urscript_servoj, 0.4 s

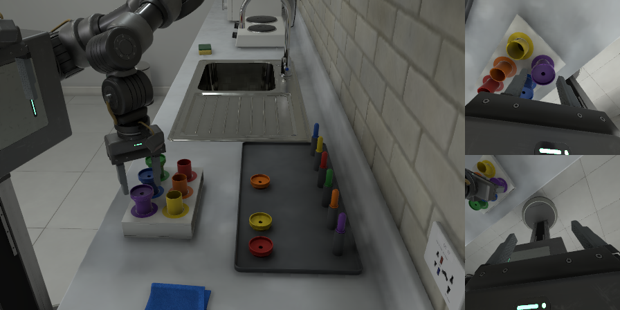R joints 146 22 -84 126 -74 57 -154, 296 -113 342, 0 0 -100, 0 -100 0, 110. L joints 118 8 -106 116 -67 19 158, 423 55 114, 0 0 -100, -64 -77 0, 59. Torso joints 717. Base. Camera 909 -556 606, -35 80 -49, 92 40 -2
servoj([2.5404, 0.3844, -1.4595, 2.2036, -1.2849, 0.9890, -2.6817]) # right
rq_move(0) # right
servoj([2.0510, 0.1437, -1.8474, 2.0299, -1.1760, 0.3380, 2.7609]) # left
rq_move(118) # left
set_torso([0.717])
set_base([0.000, 0.000, 0.0000])

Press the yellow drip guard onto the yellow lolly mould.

servoj([2.5402, 0.3849, -1.4591, 2.2045, -1.2846, 0.9885, -2.6811]) # right
servoj([2.0408, 0.1846, -1.9246, 1.8093, -1.2068, 0.3882, 2.5052]) # left
rq_move(104) # left
set_base([0.000, 0.000, 0.0005])
